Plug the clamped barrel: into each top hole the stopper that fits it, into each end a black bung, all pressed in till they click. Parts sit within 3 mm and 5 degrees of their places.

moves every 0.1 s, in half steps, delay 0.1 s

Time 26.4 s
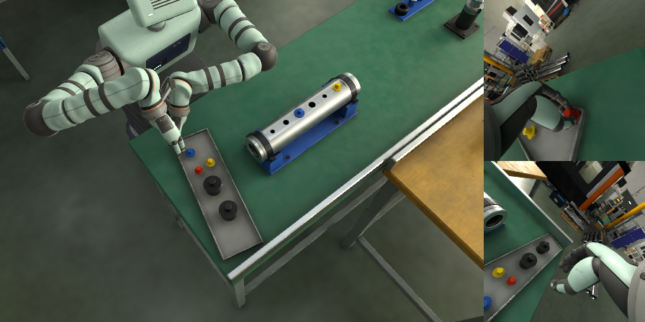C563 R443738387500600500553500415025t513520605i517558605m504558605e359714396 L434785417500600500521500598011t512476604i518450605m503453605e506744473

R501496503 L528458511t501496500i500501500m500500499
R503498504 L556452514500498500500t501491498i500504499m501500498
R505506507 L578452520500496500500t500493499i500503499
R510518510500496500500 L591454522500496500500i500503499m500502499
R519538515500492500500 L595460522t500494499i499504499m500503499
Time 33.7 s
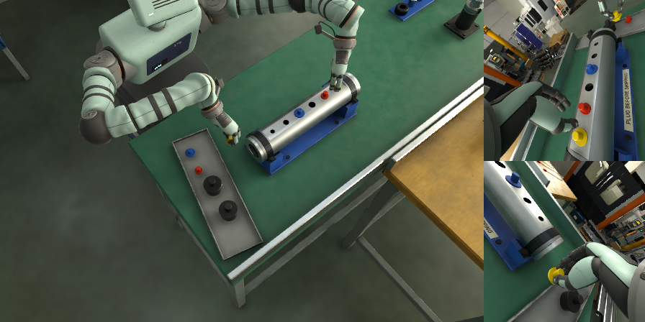C563 R484757406499600500573501432007t513529605i518550606m503547605e397718394 L559748447500600500507500600025t512479605i518442606m503442605e540738530

R584452530m501496498
R587460529e589492546
R590470531e590502552
R590482531t502513496e589508558
R587502529e580518557
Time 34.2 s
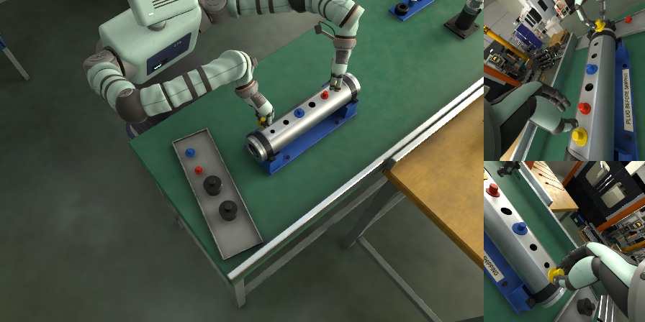C563 R509747415499600501573501432007t512529605i519550605m504547605e421715409 L559748447500600500507500600025t512479605i518442606m503442605e540738530

R575520525e576528553
R552524517
R529522509
R511514504t502511496i499491497m500497499
Rt501509497i499492498m500498499
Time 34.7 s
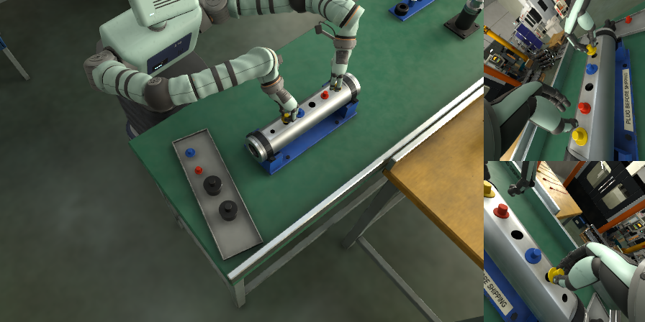C563 R522753420500600500573500432007t513529605i519550605m504546605e432719418 L559748447500600500508500600025t512479605i518442606m503442605e540738530

hold
hold
hold
hold
R494496499
hold
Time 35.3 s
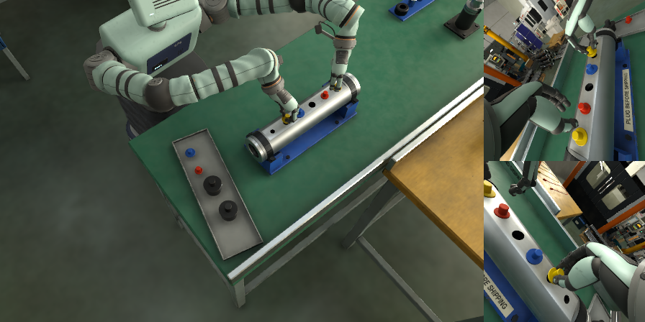C563 R522753419500600500573500432007t513529605i519550606m504547605e432719418 L559748447500600500507500600025t512479605i518442606m503442605e540738530

hold
R496496500
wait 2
R497502501
R497506501
R497508501
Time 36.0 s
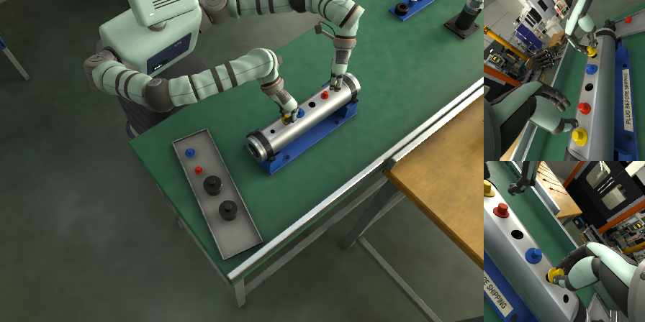C563 R522754419500600500573500432007t513529605i519550606m504547605e432720417 L559748447500600500508500600025t512479605i518442606m503442605e540738530

R496512500
R496516500
R496522500t502510497i499491496
R496528500t502511497i498489496
R496524500t502512496
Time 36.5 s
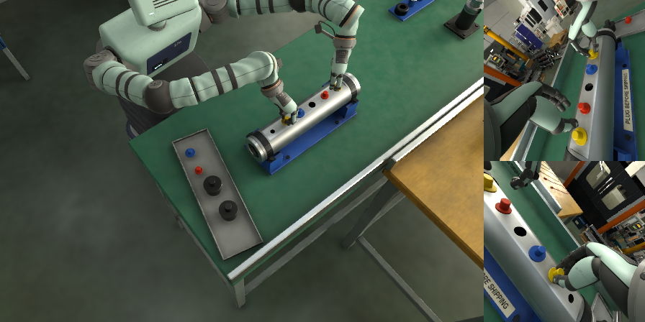C563 R522758419501600500573499432007t513529604i519550606m504547605e432722416 L559748447500600500507500600025t512479605i518442606m503442605e540738530

R497526501t502513496i499489496
Rt501513496i499490497m500496499
R498518499
R498510499
R498498499
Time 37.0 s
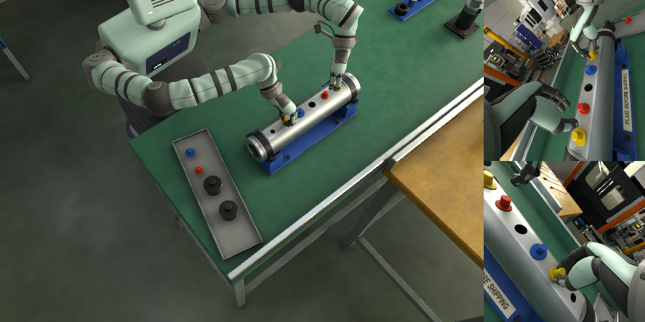C563 R522758419501600500573499432006t512530604i518550606m503546605e432722416 L559748447500600500507500600025t512479605i518442606m503442605e540738530

R496490500
R496490500
hold
hold
hold
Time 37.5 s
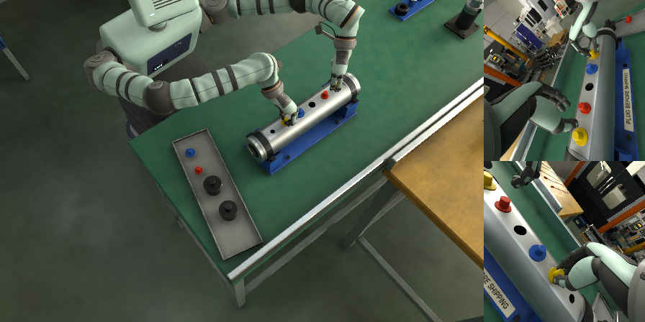C563 R522757419500600500573500432007t512529605i518550606m503546605e432721416 L560748447500600500508500600025t512479605i518442606m503442605e540738530

R496496500t501511497i500493498m500498499
R496500500t500504499i500497499m500499499
R496496500t500499500i500501500m500501500
R496490500i499501500m500501500 L496498500
R497480501t500498500i499502500m500502500 L484498496500498500500
R494470499t500498500i500502500m500503500 L466498491
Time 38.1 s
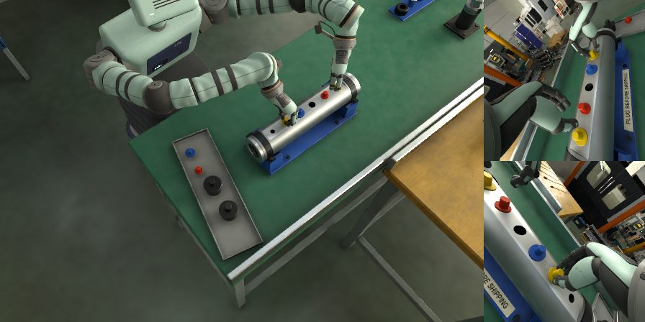C563 R522756419500600500573500432011t512527605i518552606m503548606e432720417 L559748447500600500507500600025t512479605i518442606m503442605e540738530

R473460487500504500500t500495500i500505500m500507500 L441498484501496498500
R450454475500506500500t500494500i500506500m500509500 L418500476500492500500
R430456462500508500500i500504499 L403500470500492500500
R418460453500510500500e438482455 L396504466500492500500
R416464450500510500500e437486457 L394506465500492500500
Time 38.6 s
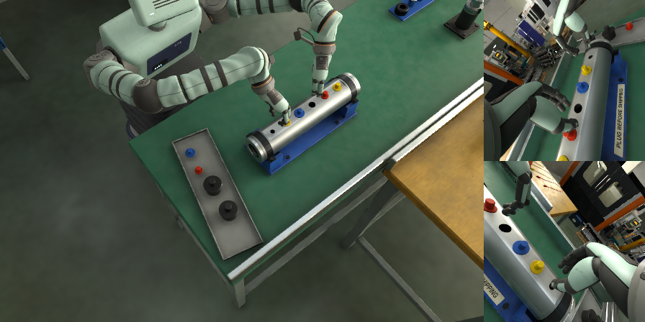C563 R511746413501600500569499428024t512521605i518558606m503557605e420713409 L539749440501600500501500600025t512479605i518442606m503442605e539736528

R413466450499510502500e434486462 L396510469500490500500
R412468452501510503500 L396512469499490502500
R413470450502510501500 L396512469499492502500
R411472449502512501500 L395514468500492500500
R411474449499512502500 L396518466500492500500
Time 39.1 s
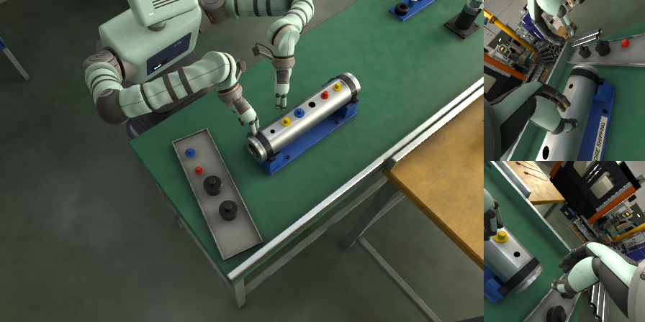C563 R488737398501600500562499422025t512521605i518558605m503558605e398709400 L511753431500600500492500600025t512479605i518442606m503442605e536733516

R411476449499510502500 L397520467499492502500
R411478449501510503500 L398522470499490502500
R413480450502510501500 L398524470500490500500
R413484450500510500500 L400528471500492500500
R417488452499510502500 L402532471499492502500
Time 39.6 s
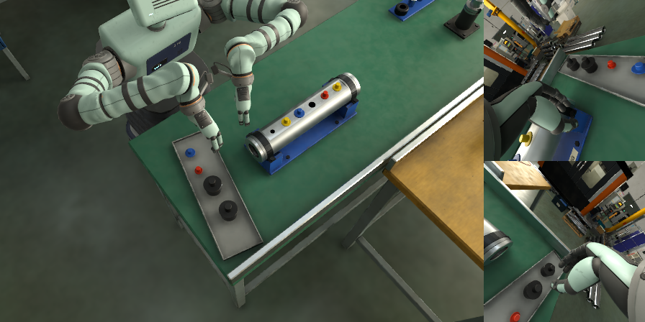C563 R464732384501600500554500416025t512521605i518558605m503558605e376709396 L483760421501600501483499599025t512479605i518442606m503442605e526729497

R424492459499510502500 L402534471499490502500
R444496469 L404536471498490499500
R463500480499504502500 L406538472498492499500
R482500490 L411542475499492502500
L421542478499492502500
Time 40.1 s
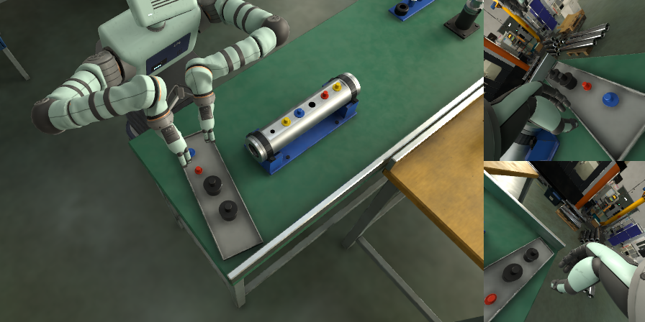C563 R448732374500600500548500413025t512521605i518558605m503558605e365711396 L456771412501600501475500597025t512479605i518442606m503442605e508728478

L441532484499494502500
L460522490
R500496504 L480510498497498501500
L495500502
L501496503500500500500
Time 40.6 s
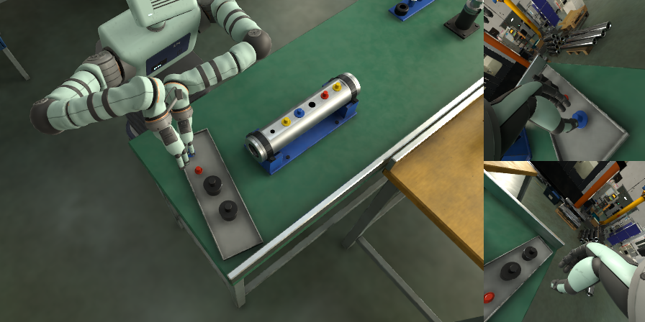C563 R447732374500600500548500412025t512521605i518558605m503558605e365711396 L444778408500600500471500596025t512479605i518442606m503442605e500730472

hold
hold
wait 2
R502496505
R503496506 L502496505
R503496506
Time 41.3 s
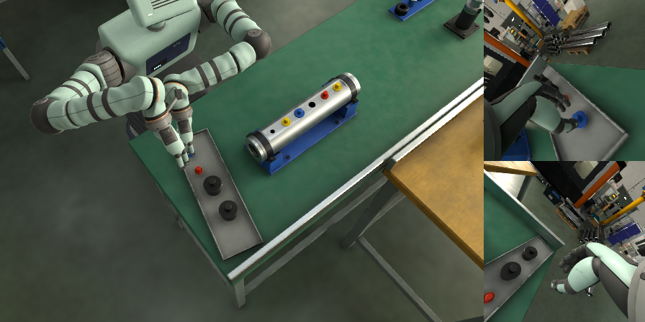C563 R448732374500600500548500412025t512521605i518558605m503558605e365711396 L444778408500600500471500596025t512479605i518442606m503442605e500730472

hold
hold
L503506504
L503516504t500496500i500504500m500503500e508526498
R501496503 L503524504t500494500i500506500m500505500
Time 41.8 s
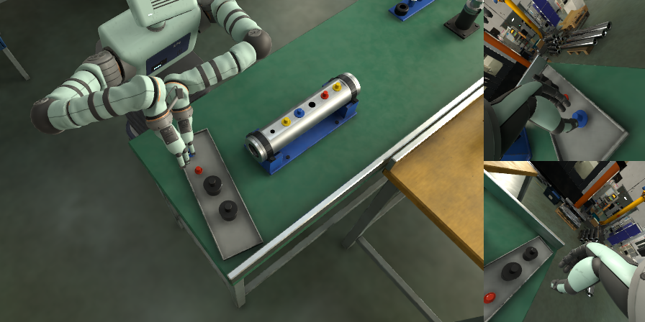C563 R448732375500600500548500412025t512521605i518558605m503558605e365711396 L444780409500600500471500596024t513479605i518442606m503442605e501732472

L501526503t500494500i500506500m500505500
L499520502t500495500i500506500m500506500
L498510504t500495500i500506500m500506500
Lt500497500i499506500m500506500
L501500503t500501500i499501500m500506500
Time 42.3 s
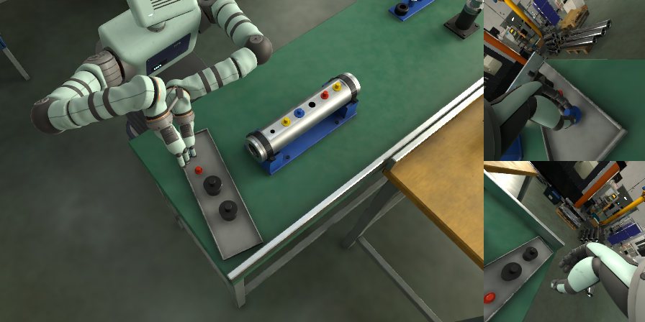C563 R448732375500600500548500412025t512521605i518558605m503558605e365711396 L445785408500600500471500596009t512472605i518450606m503451606e501735471

Lt501496499i499505498m500501499
Lt501490497i500507497m500501498
L500488504t501485496i500509497m500502498
L502470505t501485495
L512446507497502501500i499510497m500504499
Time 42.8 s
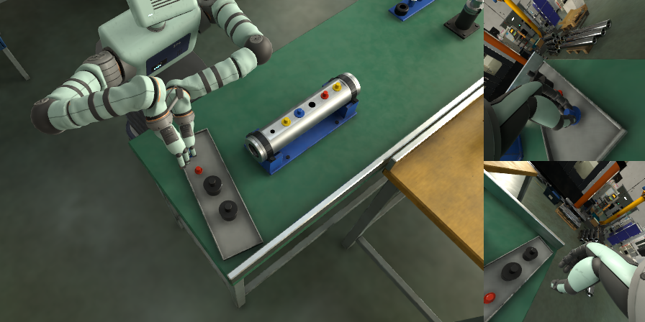C563 R448732374500600500548500412025t512521605i518558605m503558605e365711396 L445784409500600501471500596007t512471605i518451606m503452605e501734471

R500498504 L528428511499504502500t502488496m501504498
R502508508500498500500 L550424516500504500500i498511496
R502522513500494500500 L571428520500504500500
R505546521500490500500 L582438524500504500500
R507568529500486500500 L587444525501504498500
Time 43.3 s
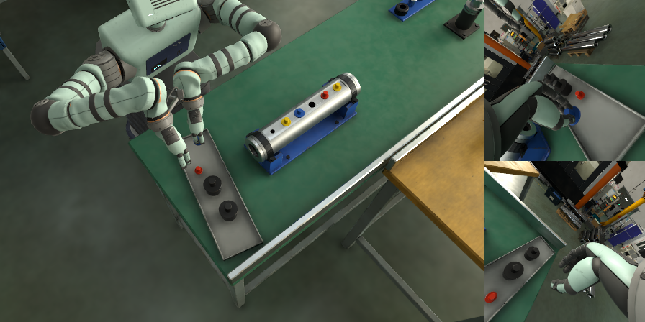C563 R448736376500600500551500414025t512521605i518558605m503558605e364713395 L458766412500600499474500597007t511471604i518451606m504452605e513726482

R507582533500482500500 L589450525501504498500
R508588536501482498500 L592456527500504500500
R508592539503480499500 L594460528500506500500
R508592539502480501500 L595464527
R508588536500482500500 L597468528501504498500
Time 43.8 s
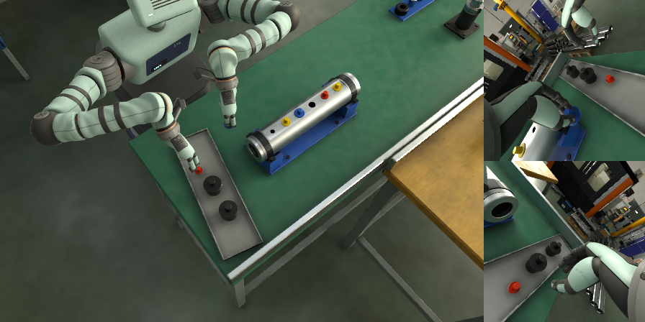C563 R451761385500600500565500424025t512521605i518558605m503558605e361723392 L483754419500600499479501598007t511471604i517451606m504452605e527726499

R507580533500484500500 L597470528501504498500
R505558528500486500500 L597474528500504500500
R504536518501490498500 L598478529500504500500t503487496
R503518511 L600482529500504500500e523526542
L598486529500504500500
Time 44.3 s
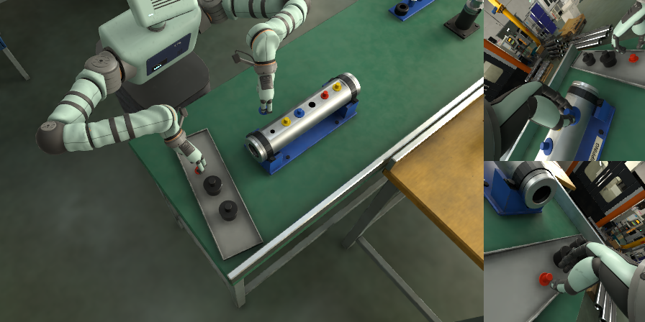C563 R452778392501600500574500433025t512521605i518558605m503558605e362728389 L510747426500600499483500599007t512471605i517451606m504452605e535730515

L598494529501504498500
L597502528501504498500
L590514526500504500500
L581522523500504500500
L557526517
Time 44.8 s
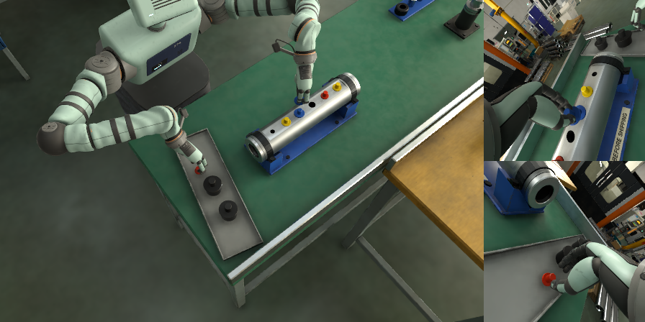C563 R452778392501600500574500433025t512521605i518558605m503558605e362729389 L537749434499600500487500599007t512471605i517451606m504452605e539736524

L531524510501502498500
L511514504
L501502503
hold
hold
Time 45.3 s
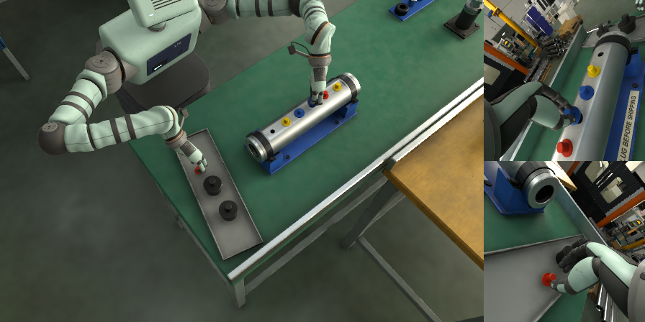C563 R453778392501600500574500433025t512521605i518558605m503558605e362728389 L544753435500600500488500599007t512471605i517451606m504452605e539738526

hold
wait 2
R497498501 L496496500
hold
hold
R497496501 Lm500503499
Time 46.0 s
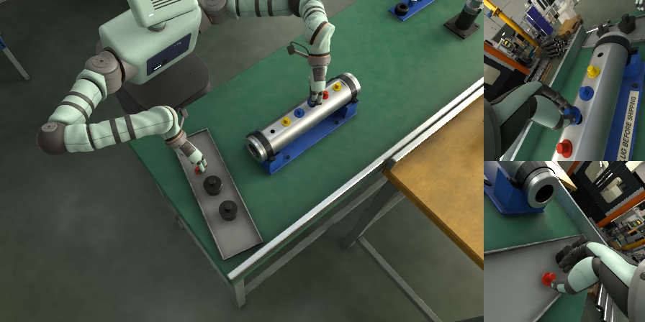C563 R452778392501600500574500433025t512521605i518558605m503558605e362729389 L543753435500600500488500599007t512471605i517451606m504452605e539738526

L499498502
hold
L498500504
L500504504
L500510504
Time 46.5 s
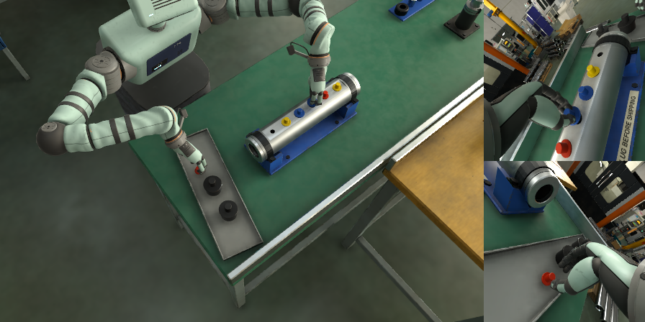C563 R452778392501600500574500433025t512521605i518558605m503558605e361729389 L543754435500600500488500599007t512471605i517451606m503452605e539739526

L499512502
L497516501
L497518501
L499520502
L499526502500500500500
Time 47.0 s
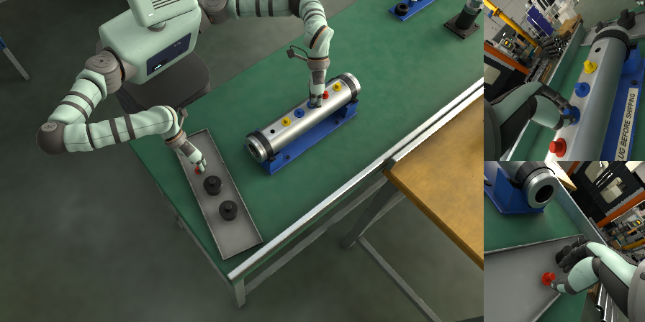C563 R452778392501600500574499433025t512521605i518558605m503558605e362728389 L544758435500600499488501599007t511471605i517452606m503452605e540741527

L497528501
hold
L500522500
L500512500
L500502500
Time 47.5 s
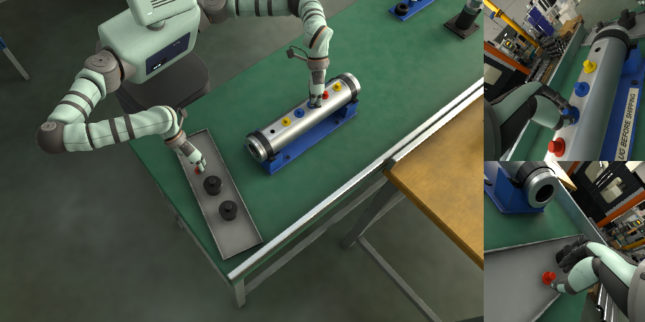C563 R452779392501600500574500433025t512521605i518558605m503558605e362729389 L544758435500600499488501599007t511471604i517452606m503452605e540741527

L497492501
L497490501
hold
hold
L496494503
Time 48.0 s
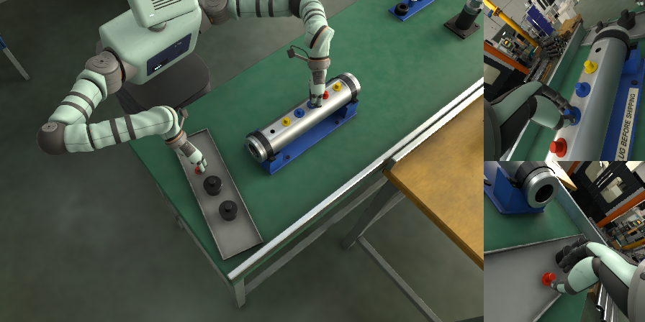C563 R452778392501600500574500433025t512521605i518558605m503558605e361729389 L544757435500600500488500599007t512472605i517452606m503452605e540740527

R499500502 Lt501489497i500507498
R497506501499500502500 L497498501t500497499i500503499m500501499
R497514501t501505500i500497500m500497500 L497500501t500501500i500499500m500499500
R499524502t501507500i500495500m500495500 L497498501t500501500
R499528502t500507500i500495500m500495500 L497492501t500502500i500498500m500498500
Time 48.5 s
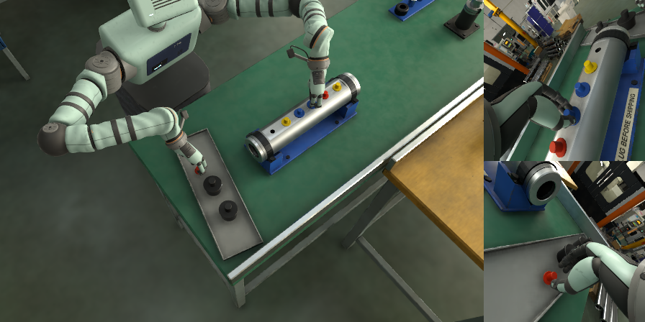C563 R452782392500600500574500433019t513524605i518556605m503555605e362730389 L544757435500600500488500599010t511474605i517450606m503451606e540741527

R497522501t500506500i500495500m500494500 L497486501t501502500i500498500m500497500
R497512501t500506500i500495500m500494500 L498478504t501505500i500494500m500494500
Rt500502500i500495500m500494500 L507466508t501506500i500492500m500492500
Rt500500499i500500499m500494500 L514460512t501504500m500494500
Ri500500499m500494499 L517468514i500497500
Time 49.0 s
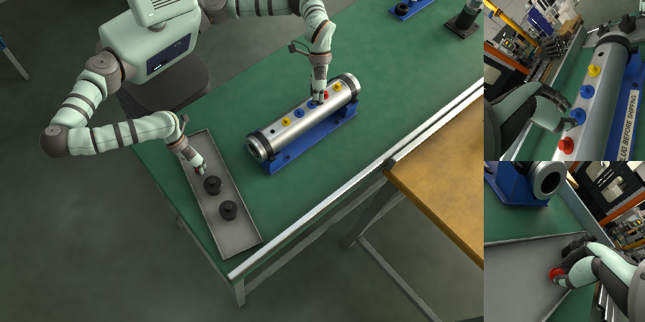C563 R452785392500600500574500433009t512528605i518552606m503547606e363731389 L545751437500600500488500599024t512480605i518442606m503443605e539737526

Rt501508498i500495499m500499499 L516480513
R499488502t501514497i500492499m500499499 L509490509
R501474503t501516495i499490497m501497497
R517456507500498500500t501512496
R534442514t501509497i499491497
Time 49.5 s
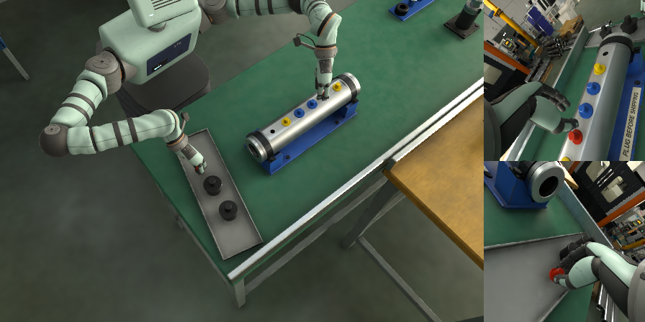C563 R454780392500600500574500433006t512530605i518552606m504547605e364729389 L547748438500600500488500599025t513480605i518442606m503442606e539736527

R553434520500498500500m500497499
R567434523500496500500t502510497
R573436524
R574440527500496500500
R574442527
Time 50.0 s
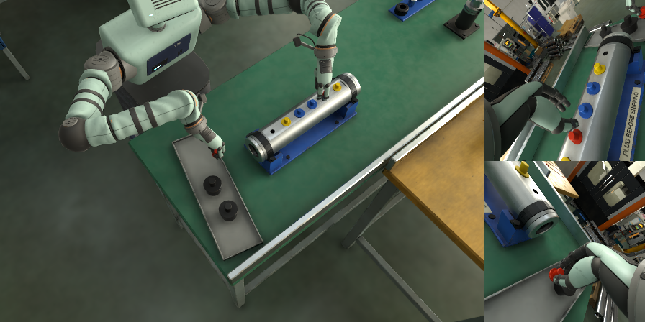C563 R472763398499600500576501435007t512530605i518551606m503546605e383722390 L548748438500600500488500599025t513480605i518442606m503442606e539736527

R577444526499498497500
R579448527499496497500t502512496i499490497
R580454528t502514496
R584460530499496497500i499489496
R584468530
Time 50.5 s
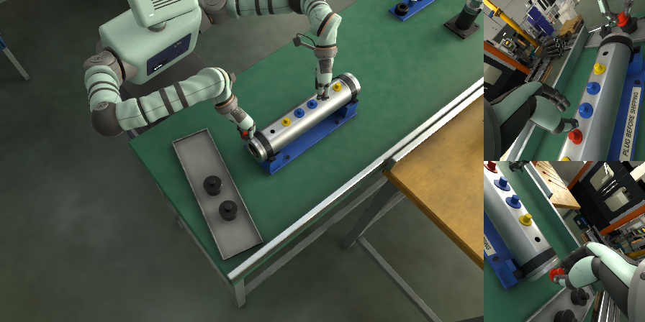C563 R495750406499600501578501438006t512530605i517552606m503546605e405715399 L548748438500600500488500599025t513480605i518442606m503442606e539736527

R580488528498496499500
R572508523t502514495i500489496
R547520514499498497500
R521522507
R506514501t502512496i499490496m500498499
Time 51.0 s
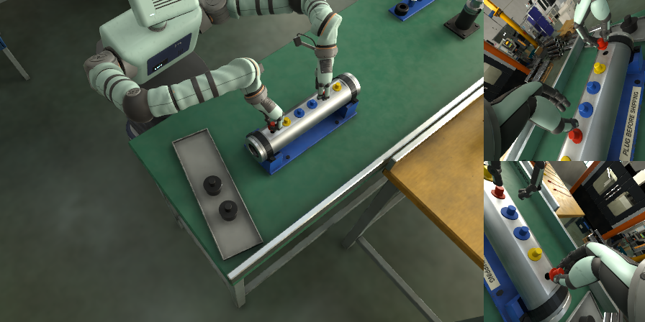C563 R511752411499600500580501440006t512530605i518551606m503546605e420717407 L548748438500600500488500599025t513480605i518442606m503442606e539736527

Rt501510497i499491497
hold
hold
Rt502510497
R496498500
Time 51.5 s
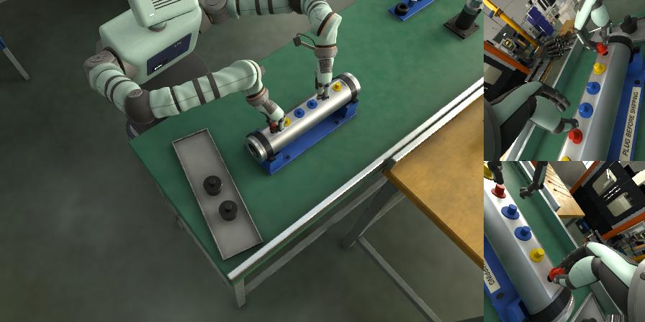C563 R512753411500600500580500440007t512530605i518552606m503547605e421718407 L548748438500600500488500599025t513480605i518442606m503442606e539736527

R494498499
hold
hold
hold
R495502502i499490497m500499500
R493506501
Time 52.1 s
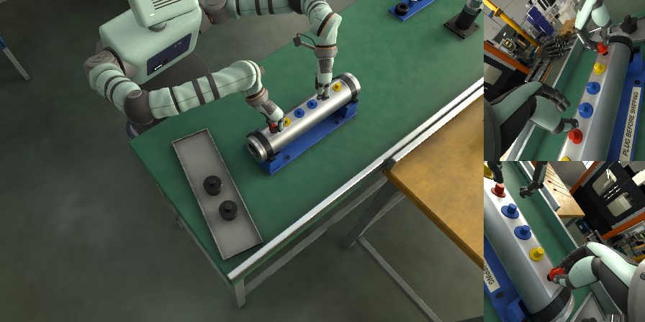C563 R511754411500600500580500440007t512530605i518552606m503547605e420718406 L548748438500600500488500599025t513480605i518442606m503442606e539736527

R494508499
R496510500
R497516501
R496524500t502511496i500489496
R496528498t502512496i499488496m500498499
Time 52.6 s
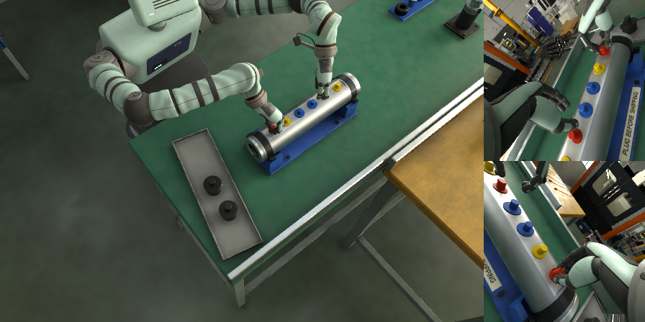C563 R511757411500600500580500440006t512531605i518552606m503547606e420720405 L548748439500600500488500599025t513480605i518442606m503442606e539736527

R496526500t502513496i499488496
R497526501t501513496i499490497m501497498
R496526498
R496520498
R498510499
